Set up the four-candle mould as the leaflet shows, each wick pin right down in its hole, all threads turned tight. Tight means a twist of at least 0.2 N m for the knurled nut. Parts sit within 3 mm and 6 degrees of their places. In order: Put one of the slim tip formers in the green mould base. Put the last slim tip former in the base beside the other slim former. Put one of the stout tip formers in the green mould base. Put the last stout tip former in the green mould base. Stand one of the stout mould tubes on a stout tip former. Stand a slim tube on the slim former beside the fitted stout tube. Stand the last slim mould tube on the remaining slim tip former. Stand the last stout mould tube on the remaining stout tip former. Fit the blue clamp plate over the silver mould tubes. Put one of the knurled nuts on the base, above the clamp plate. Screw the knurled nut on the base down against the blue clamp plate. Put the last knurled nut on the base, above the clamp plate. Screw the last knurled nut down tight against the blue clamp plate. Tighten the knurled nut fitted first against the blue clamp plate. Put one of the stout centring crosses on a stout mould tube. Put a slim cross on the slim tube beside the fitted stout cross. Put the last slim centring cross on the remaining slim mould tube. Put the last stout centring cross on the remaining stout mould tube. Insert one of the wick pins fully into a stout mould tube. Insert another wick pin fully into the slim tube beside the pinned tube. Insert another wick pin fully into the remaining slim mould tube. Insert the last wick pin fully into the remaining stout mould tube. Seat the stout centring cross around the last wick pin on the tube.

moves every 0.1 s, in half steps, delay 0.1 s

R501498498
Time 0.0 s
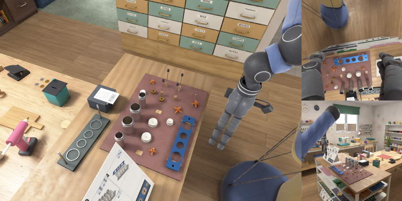C551 R572651350500600500442500419152t500408677i515590678m485590678e633543440

R503496500
R503490500e499494502
R503480500e499484502
R502470497e497474500
R502462497e497466500
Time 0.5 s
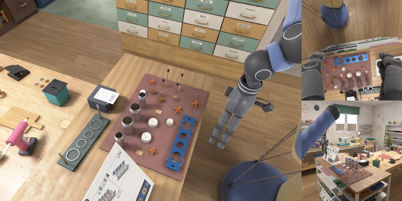C551 R572649350500600500442500419152t500408677i515590678m485590678e634539440

R501454498e499460502
R503450500e502458501
R503448500e502458501
R503452500e499460502
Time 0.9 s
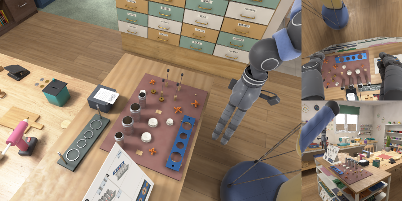C551 R572639350500600500442500419152t500408677i515590678m485590678e634530439

R501454498e499458502
R501454498e499458502
R501456498e499460502
R501458498e499460502
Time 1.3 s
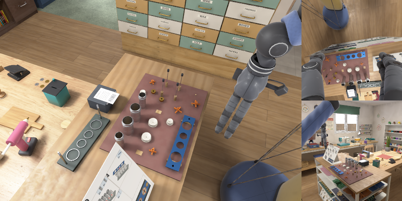C551 R572629350500600500442500419152t500408677i515590678m485590678e634521439

R503458500e499460502
R504456498e499460502
R502458497e496462502
R501456498e497462500
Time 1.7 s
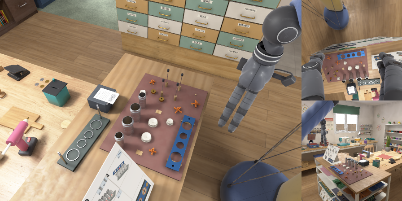C551 R572621350500600500442500419152t500408677i515590678m485590678e634512439

R501456498e499460502
R503454500e499460502
R503456500e498460503
R503456500e499458502
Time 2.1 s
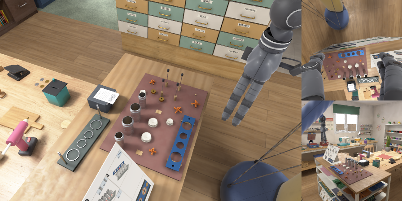C551 R572612350500600500442500419152t500408677i515590678m485590678e634503439

R503456500e499460502
R502458497e497462500
R502458497e497462500
R501458498e499462502
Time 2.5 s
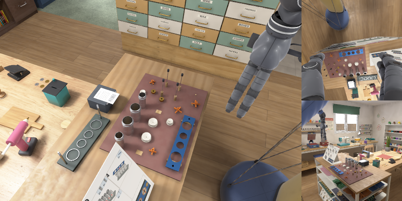C551 R572602350500600500442500419152t500408677i515590678m485590678e634494439

R503456500e499462502
R503458500e499462502
R503458500e499462502
R502458497e497462500
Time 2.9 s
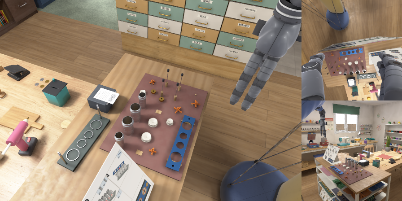C551 R572594350500600500442500419152t500408677i515590678m485590678e634485439

R502458497e496462502
R501458498e496460502
R503464500e495462504
R504472498e495470504
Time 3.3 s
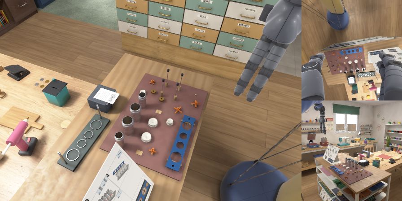C551 R572586350500600500442500419152t500408677i515590678m485590678e634477439

R504480498e496482502
hold
hold
hold
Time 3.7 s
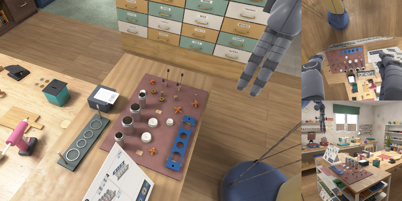C551 R572583350501600500442500419152t500408677i515590678m485590678e633474440

hold
hold
hold
B500502500
B500506499
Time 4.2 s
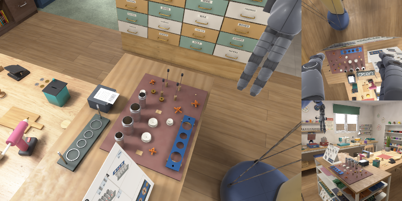C551 R572583350500600500442500419152t500408677i515590678m485590678e633474439

B501511499
R499498494 B501517499
B501523498
B501529497
